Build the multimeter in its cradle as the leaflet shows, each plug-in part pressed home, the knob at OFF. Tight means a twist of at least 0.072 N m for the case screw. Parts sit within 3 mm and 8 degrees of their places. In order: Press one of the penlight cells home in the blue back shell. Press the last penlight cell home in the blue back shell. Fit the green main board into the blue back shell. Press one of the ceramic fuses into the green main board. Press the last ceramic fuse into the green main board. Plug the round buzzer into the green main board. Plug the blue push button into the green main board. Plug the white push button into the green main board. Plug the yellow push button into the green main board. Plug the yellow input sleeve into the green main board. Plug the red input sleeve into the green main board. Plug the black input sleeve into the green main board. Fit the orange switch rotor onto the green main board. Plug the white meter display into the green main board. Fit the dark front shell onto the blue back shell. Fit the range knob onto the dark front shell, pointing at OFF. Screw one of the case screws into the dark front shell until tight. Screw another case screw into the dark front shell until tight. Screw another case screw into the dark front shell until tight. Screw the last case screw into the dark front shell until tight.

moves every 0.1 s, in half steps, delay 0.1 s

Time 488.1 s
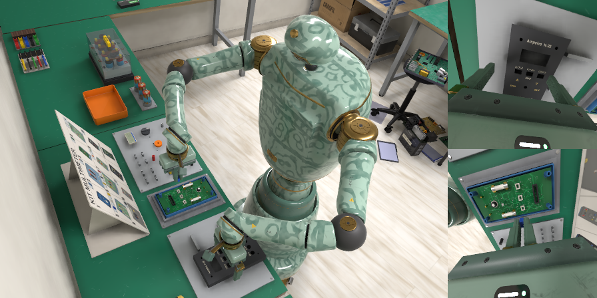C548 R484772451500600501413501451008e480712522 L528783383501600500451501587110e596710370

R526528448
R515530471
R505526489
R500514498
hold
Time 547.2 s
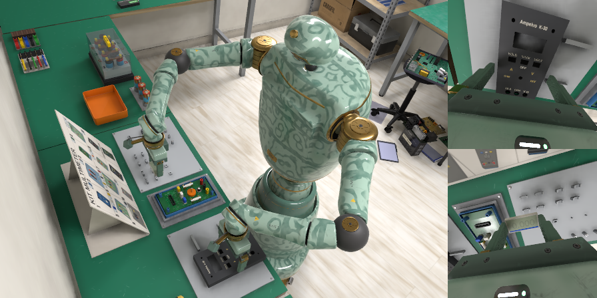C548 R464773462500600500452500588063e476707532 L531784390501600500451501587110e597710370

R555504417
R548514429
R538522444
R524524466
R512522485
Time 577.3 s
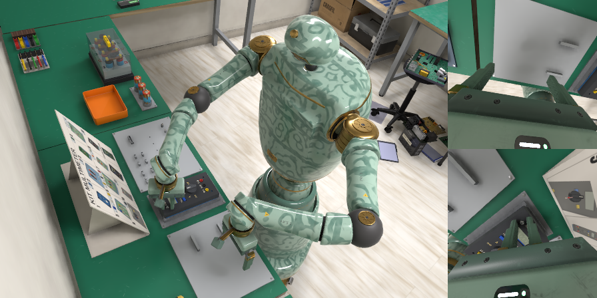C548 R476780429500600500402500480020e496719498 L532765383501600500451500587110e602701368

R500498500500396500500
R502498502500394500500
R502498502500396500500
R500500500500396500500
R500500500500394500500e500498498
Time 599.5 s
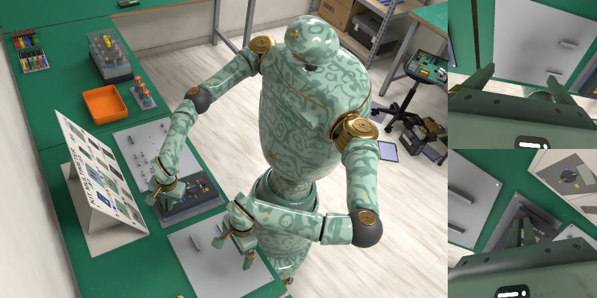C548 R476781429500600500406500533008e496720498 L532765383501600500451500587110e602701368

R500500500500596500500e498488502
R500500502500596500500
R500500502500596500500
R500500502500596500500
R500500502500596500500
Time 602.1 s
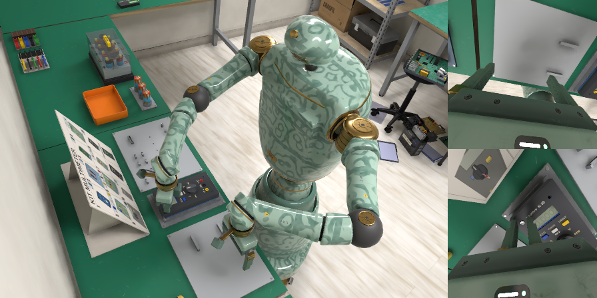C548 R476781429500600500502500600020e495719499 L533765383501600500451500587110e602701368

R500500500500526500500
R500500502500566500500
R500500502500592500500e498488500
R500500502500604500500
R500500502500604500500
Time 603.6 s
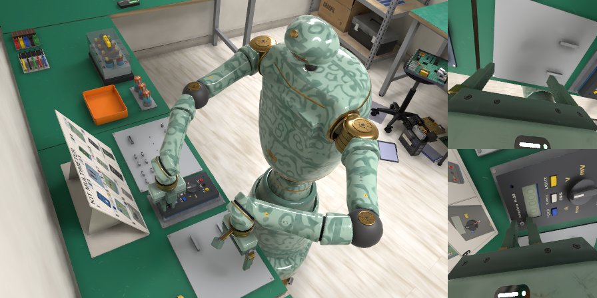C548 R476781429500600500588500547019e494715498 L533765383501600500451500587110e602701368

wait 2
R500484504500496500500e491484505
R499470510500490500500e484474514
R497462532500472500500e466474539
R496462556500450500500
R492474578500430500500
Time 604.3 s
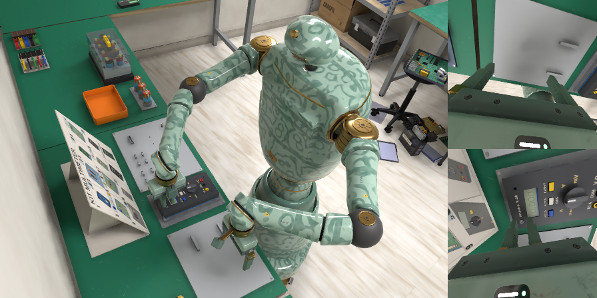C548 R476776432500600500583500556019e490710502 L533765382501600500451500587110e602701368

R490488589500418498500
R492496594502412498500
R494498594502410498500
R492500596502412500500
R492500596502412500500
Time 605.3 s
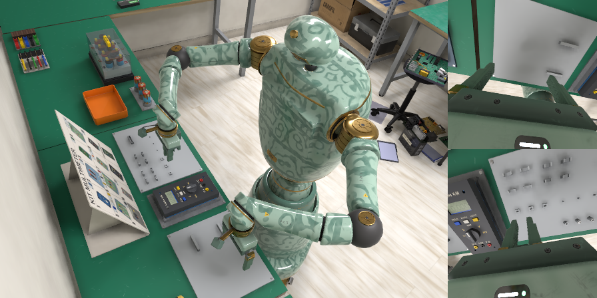C548 R472772480500600500443500582019e476715552 L532765383501600500451500587110e602701368

R492502596500410500500
R492502596502412500500
R492502594502412500500
R492512592502414498500
R493524588502418498500
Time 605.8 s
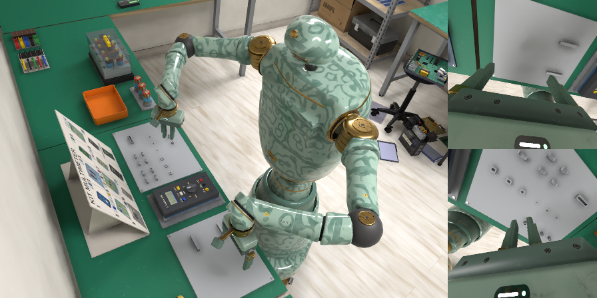C548 R469773506499600499401500513019e481716577 L532765383501600500451500587110e602701368

R495540568502436500500
R495550544500458500500
R498544522500478500500
R499532510
R502516502500498502500
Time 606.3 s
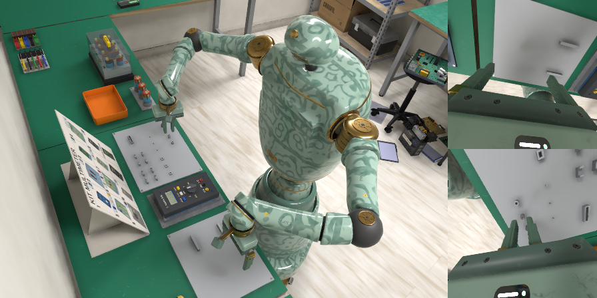C548 R468783521500600500407500463019e489719590 L533765383501600500451500587110e602701368

hold
R502500500500500500500
hold
hold
R500498500
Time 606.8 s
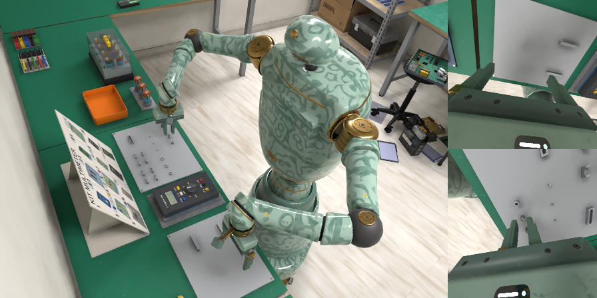C548 R468785521500600500407500462019e489720590 L532765383501600500451500587110e602701368

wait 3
R500506500
R500514500
R502516500
R502514500
hold
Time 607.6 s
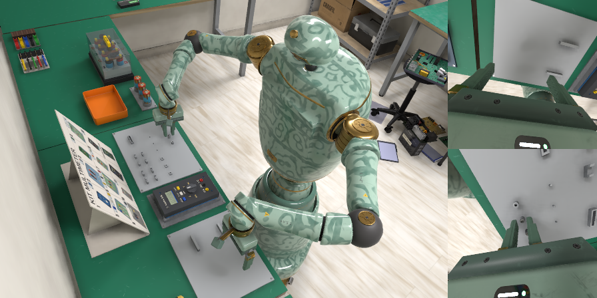C548 R468788521500600500407500462019e489721589 L532765383501600500451500587110e602701368

hold
hold
R500500502502500500481
hold
R500498500
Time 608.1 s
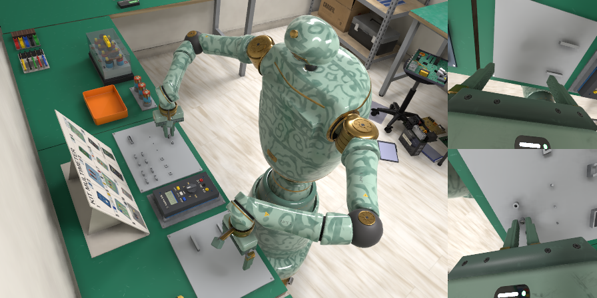C548 R468789522500600501407500462008e489721589 L533765383501600500451500587110e602701368

hold
hold
hold
R500484498
R500468496500498500500
R501448492500488500500
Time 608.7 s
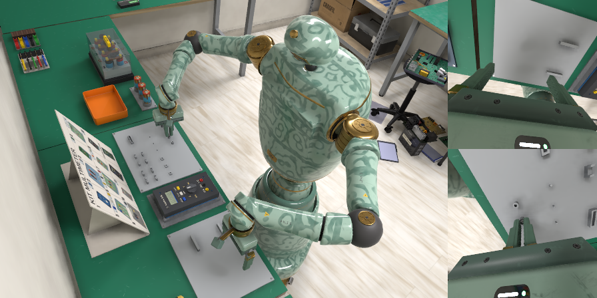C548 R468786521500600501407500462008e489721589 L532765383501600500451500587110e602701368

R502434480500476500500
R503432458500452500500
R501444438500430500500
R500466426500418498500
R500486422500414500500
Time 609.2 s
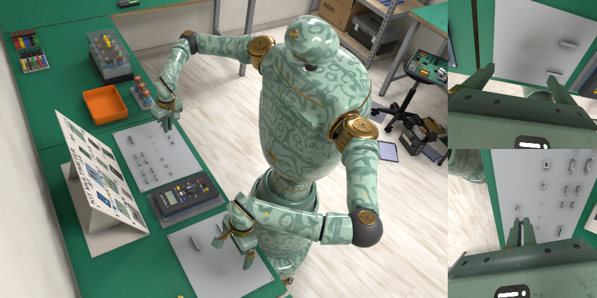C548 R468771510500600501431500427008e484717582 L533765383501600500451501587110e602701368

R500496422500412500500
R502498422500412500500
R502500422498412502500
R502500422498412502500e496530423
R502500422498410500500
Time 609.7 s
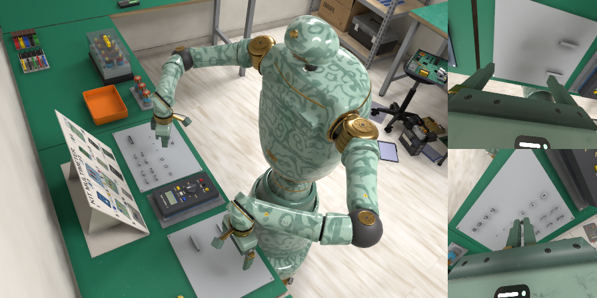C548 R468770489500600501508501400008e479723561 L532765383501600500451501587110e602701368

R500500422500410500500
R500498422500412502500
R500498422498412502500
R500500424498412502500
R500500424498412500500
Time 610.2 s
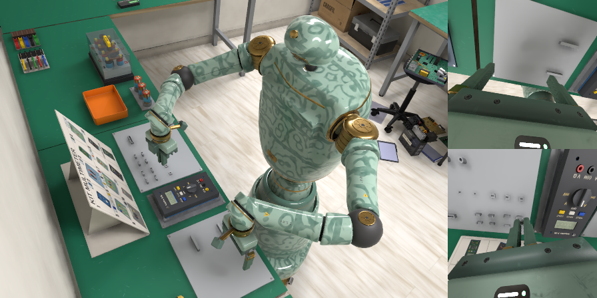C548 R468770467501600501580500439008e480728539 L533765383501600500451501587110e602701368

R500502422498412500500
R500504424498414502500
R501512434498424502500
R502520446500436502500
R500526464500458502500
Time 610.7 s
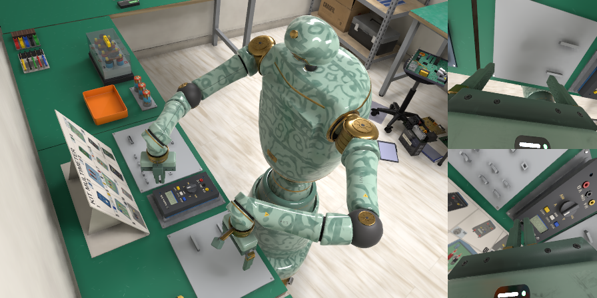C548 R468772448501600501599499512008e488731516 L533765383501600500451501587110e602701368

R500524484498480502500
R498516496498494502500
hold
hold
hold
hold
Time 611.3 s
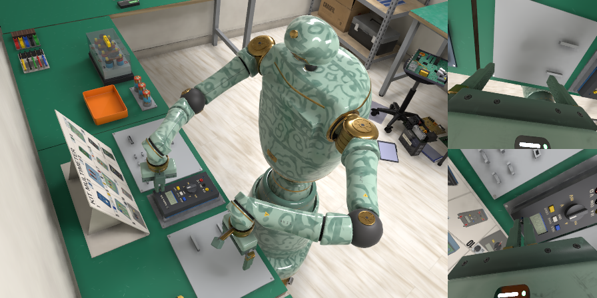C548 R468777444500600501596500527008e491732511 L533765383501600500451500587110e602701368

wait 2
R500504500
R500510500
R502512502
R502512502
R500510502
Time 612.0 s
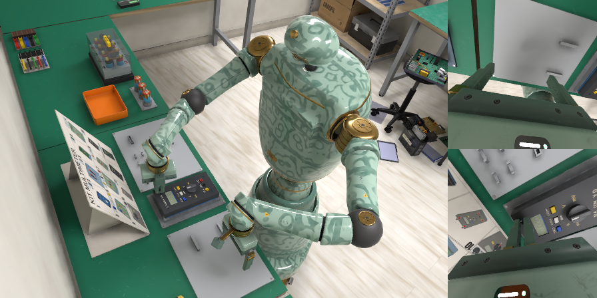C548 R468779444500600501596500526008e492733511 L533765383501600500451500587110e602701368

R500508500
hold
hold
R500500500
hold
R500500500498502500500
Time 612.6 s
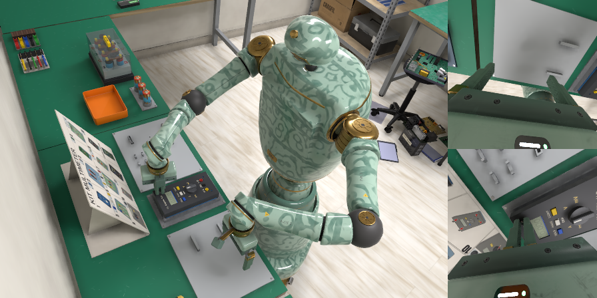C548 R468780444500600501596500527008e492734511 L533765383501600500451500587110e602701368

R500500500498516500500
R500498502500538500500
R500498502500568500500
R500498500500592500500e504502498
R500498500500602500500
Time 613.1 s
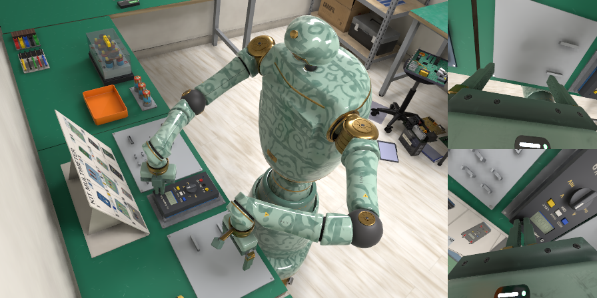C548 R468780444500600500599500489008e492734511 L533765383501600500451500587110e602701368

R500498500500604500500
R500498500500604500500
R500498502500606500500
R500498502500606500500
R500498502500604500500
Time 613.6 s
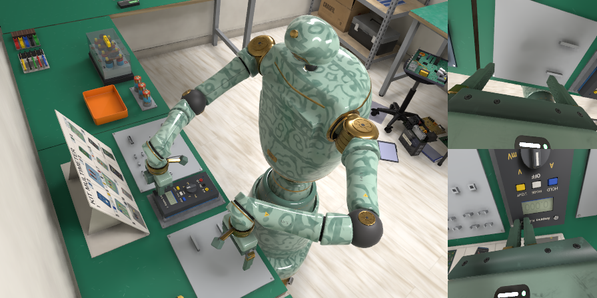C548 R468780444500600500546500411008e492734511 L533765383501600500451500587110e602701368

R500498502500604500500
R500498502500606500500
R500498502500606500500
R500498502500604500500
R500498502502604500500
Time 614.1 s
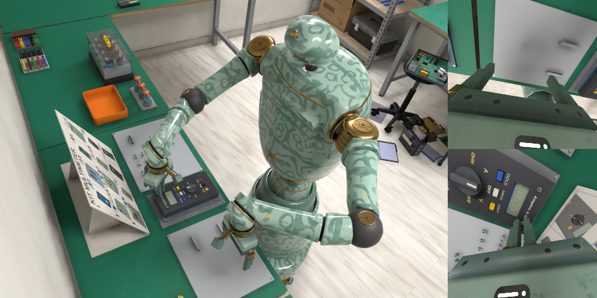C548 R468780444500600500451500413008e491733512 L533765382501600500451500587110e602701368

R500498502502604500500
R500498502500606500500
R500498502500606500500
R500498502500604500500
R500498504500604500500
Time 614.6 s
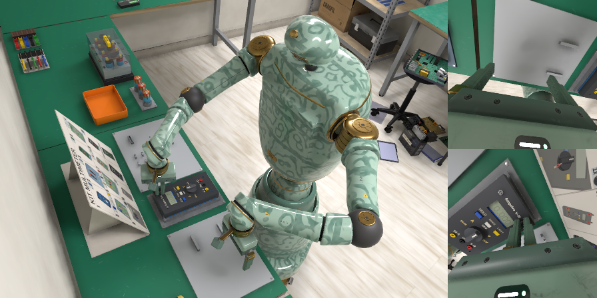C548 R468780444500600500400500493008e491732512 L532765383501600500451500587110e602701368

R500498504500604500500
R500498502502606500500
R502498502502606500500
R502498502500604500500
R500498502500604500500
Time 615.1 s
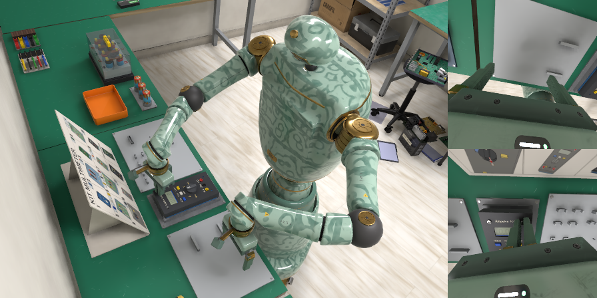C548 R468781444500600501439500579008e490730512 L532765383501600500451500587110e602701368

R500498502500604500500
R500498502500606500500
R502498502500606500500
R502498502500604500500
R502498500500600500500
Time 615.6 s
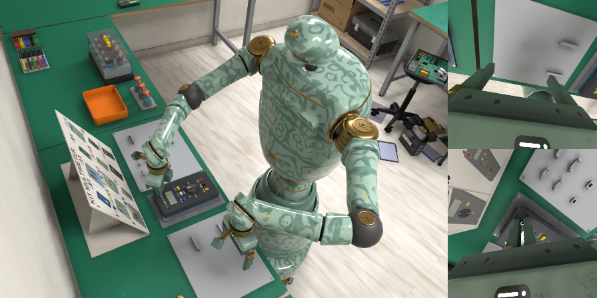C548 R468781444500600501532499595008e489729513 L532765383501600500451500587110e602701368

R500498500500582500500
R500498500500562500500
R502498500500548502500e487474505
R502498500500528502500
R500498502
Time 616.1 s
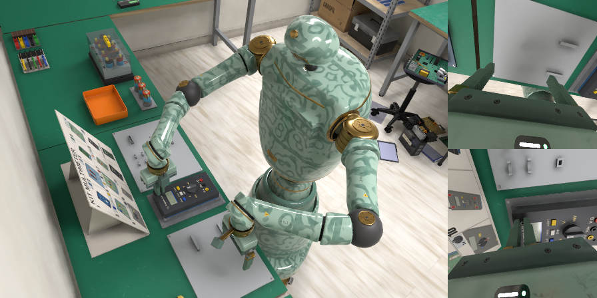C548 R468781444500600501582500557008e487725513 L532765383501600500451500587110e602701368

hold
hold
R500498500500482500512
R500498500500460500500
R502498500500432500500
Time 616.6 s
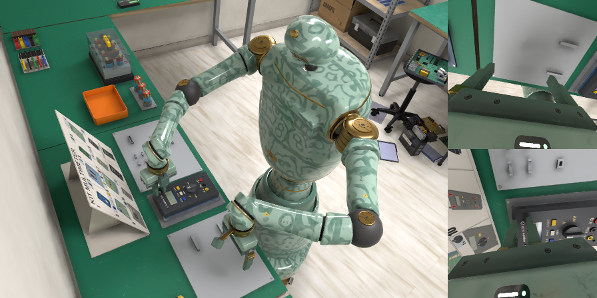C548 R468780444500600500577500563020e487724513 L533765383501600500451500587110e602701368

R502500502500408500500
R500500502500398500500
R500500500500396500500
R502498500500394500500
R502498502500394500500
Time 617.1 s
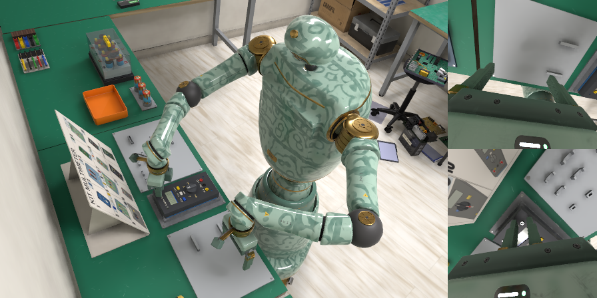C548 R468781444500600500501500600020e488726513 L532765383501600500451500587110e602701368

R500498502500396500500
R500500500500396500500
R502500500500396500500
R502500500500396500500
R500498500500394500500
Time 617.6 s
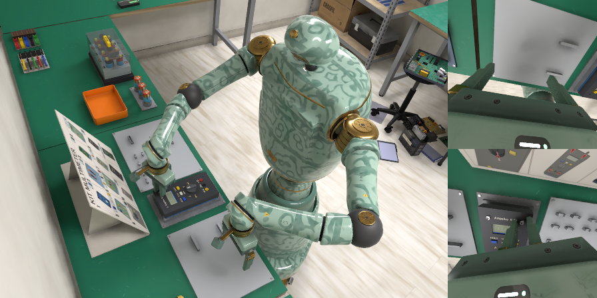C548 R468781444500600500417500556020e489728513 L533765383501600500451500587110e602701368

R500498500500394502500
R502500500500394502500
R502500500500396500500
R500498500500396500500
R500498502500396500500
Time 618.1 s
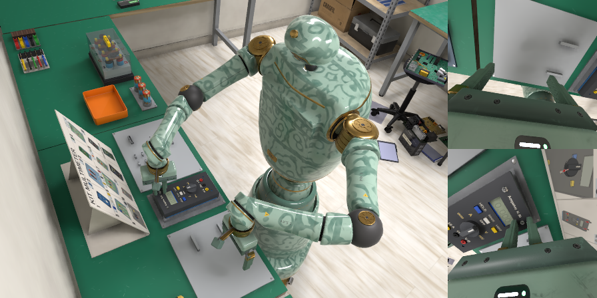C548 R468781444500600500408500461020e489730513 L533765383501600500451500587110e602701368

R500498502500396500500
R500498500500394502500
R502500500500394502500
R502500500500396500500
R500498502500396500500
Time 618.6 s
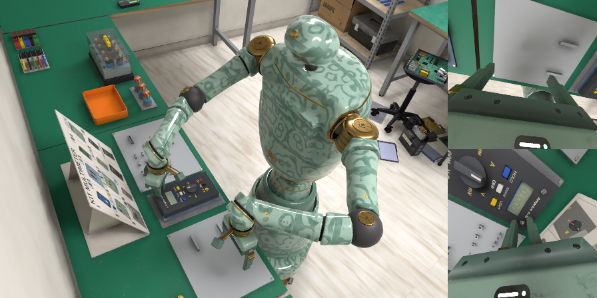C548 R468781444500600500481500402020e490731512 L533765383501600500451500587110e602701368

R500498502500394500500
R502500500500396500500
R502500500500396500500
R500498500500394500500
R500498500500394500500
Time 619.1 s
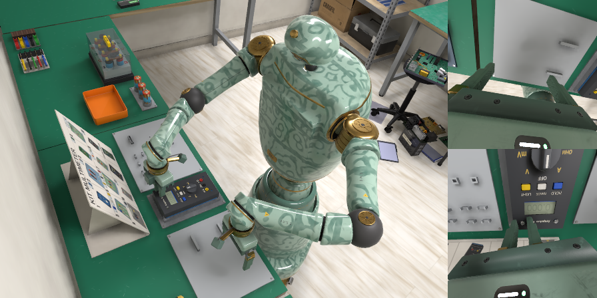C548 R468781444500600501572500430020e491732512 L533765383501600500451500587110e602701368

R500500500498396500500
R502500500498398500500
R500500502500408500500
R500502502500428500481
R500502500500474500500
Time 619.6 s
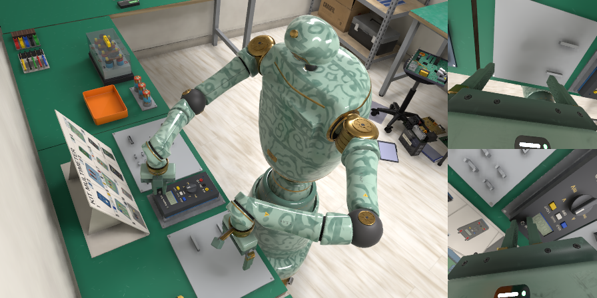C548 R468781444501600501599499514020e492733511 L533765383501600500451500587110e602701368

R502500500500522502500
R500500500500564502500
R500500500500592500500
R500500502500604500500
R500500502500606500500
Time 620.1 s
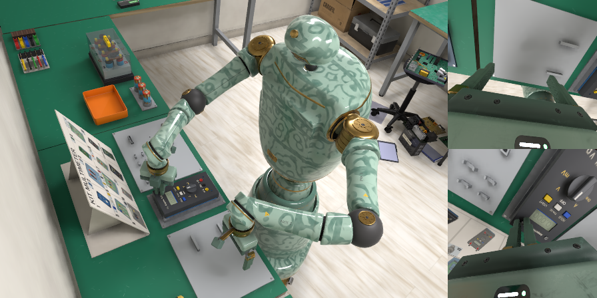C548 R468781444500600501596500470008e492733511 L533765383501600500451500587110e602701368

R500500502500606500500
R500500500500606500500
R500500500500604500500
R500500502500604500500
R500500502500606500500
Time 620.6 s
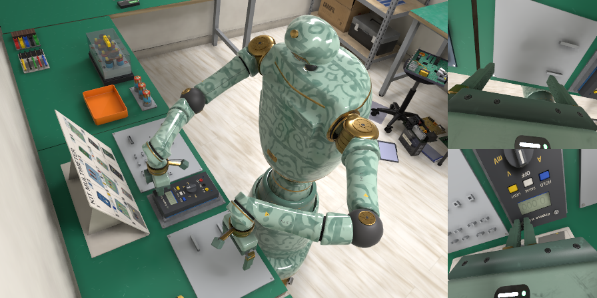C548 R468781444500600500528500404008e491732512 L533765383501600500451500587110e602701368

R500500502500606500500
R500500502500604500500
R500500502500604500500
R500500502502606500500
R500500502502600500500
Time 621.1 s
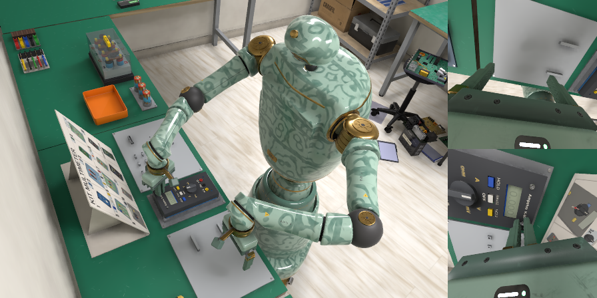C548 R468781444500600500435500424008e490732512 L533765383501600500451500587110e602701368

R500500502500576500500
R500500502500550500500
R500500502500536500500
R500500502500534500500
R500500502500534500500
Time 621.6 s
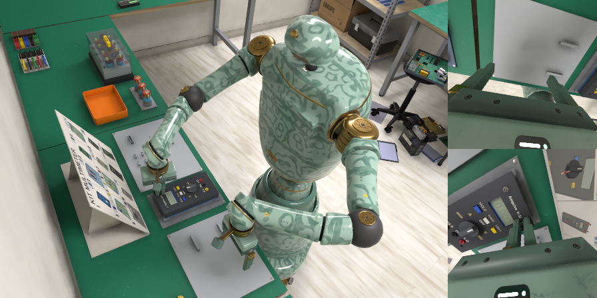C548 R468781444500600500404500472008e490731512 L533765383501600500451500587110e602701368

R500500504500540500500
R500500502500564500500
R500500502502590500500
R500500502500602500500
R502500502500604500500
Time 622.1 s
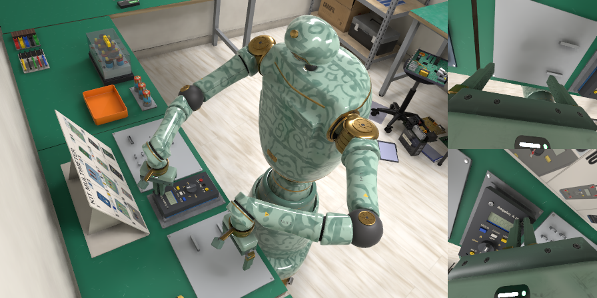C548 R468781444500600500405500532008e490730512 L533765383501600500451500587110e602701368

R502500502500604500500
R502500502500604500500
R502500502500606500500e494488503
R502500502500604498500
R502500502500604498500
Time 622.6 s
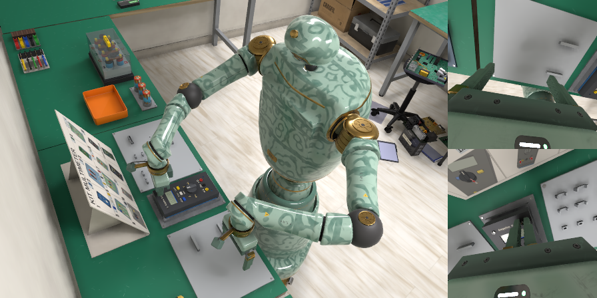C548 R468781444500600500474500597008e488728513 L532765383501600500451500587110e602701368

R502500502500606500500
R502500502500606500500
R502500502500602500500
R502500500500592500500
R502500500500574500500
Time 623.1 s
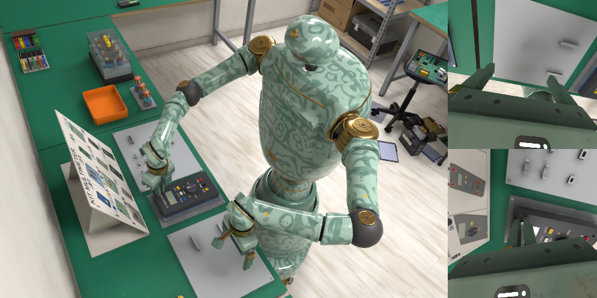C548 R468781444500600500565500576008e487726513 L533765383501600500451500587110e602701368

R500500500500544500500
hold
hold
hold
R500500500500482500511
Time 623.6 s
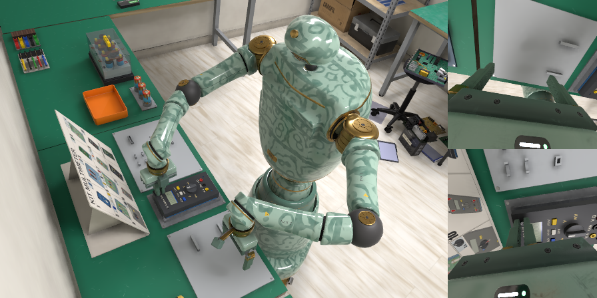C548 R468781444500600500583500556008e487725513 L533765383501600500451500587110e602701368

R500500500500460500500
R502500500500432500500
R502498500500408500500
R502498502500398500500
R500498502500396500500
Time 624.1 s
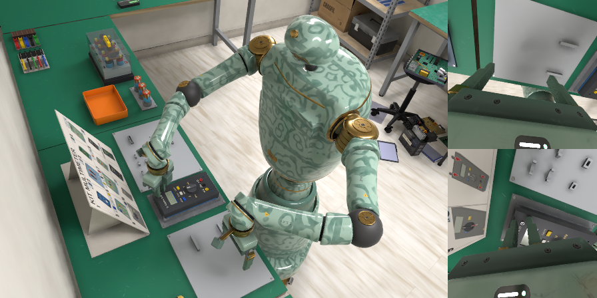C548 R468781444500600500539500592019e487726513 L533765383501600500451500587110e602701368

R500498500500396500500
R500498500500394500500
R502498500500394500500
R502500500500394500500
R500500500500396500500
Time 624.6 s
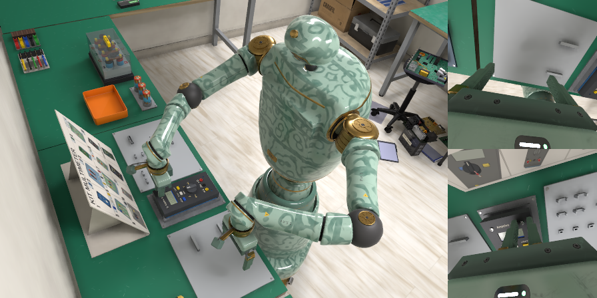C548 R468781444500600500445500583019e488728513 L533765383501600500451500587110e602701368

R500500502500396500500
R502498500500394500500
R502498500500394502500
R502500500500396502500
R500500502500396500500
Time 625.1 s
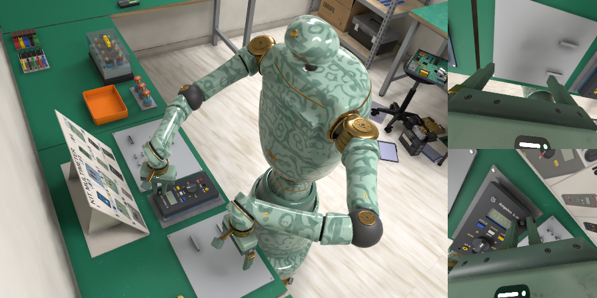C548 R468781444500600500400500500019e489730513 L533765383501600500451500587110e602701368

R500498502500394500500
R500498500500394500500
R500498500500396500500
R500500500500396500500
R502500502500394500500
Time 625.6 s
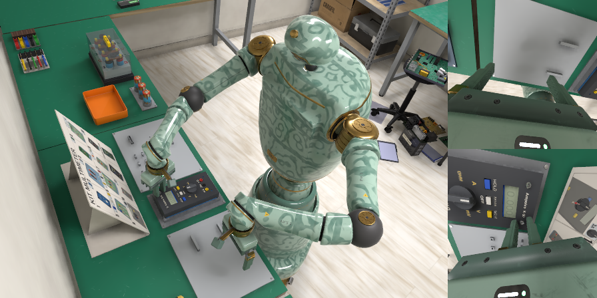C548 R468781444500600500445501417019e490731512 L533765383501600500451500587110e602701368

R502500502500394500500
R500498500500396502500
R500498500500396502500
R502498500500396500500
R502500500500394500500
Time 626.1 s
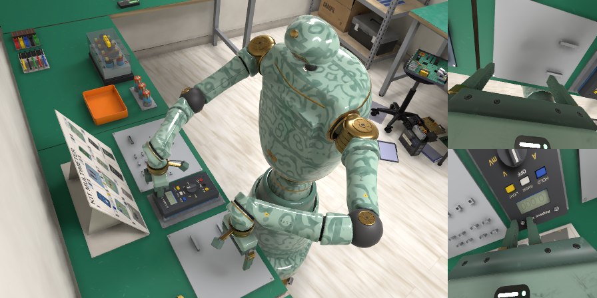C548 R468781444500600501539501408019e491732512 L533765383501600500451500587110e602701368

R500500500500394500500
R500498500500394500500
R500498500500396500500
R502498502500398500500
R502500502500408500500
